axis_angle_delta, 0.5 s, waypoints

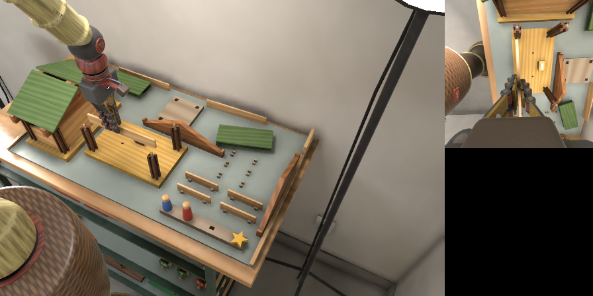R 435 166 218, 1 -2 -100, 96 28 0, 5. Base. Camera 95 -572 1025, 47 43 -77, 68 -73 0

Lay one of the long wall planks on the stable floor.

position: -0.6 3.2 -3.5; rotation: 0.93 0.37 -0.03 0.6; gripper: 0.0
base: 0.0 0.0 0.0
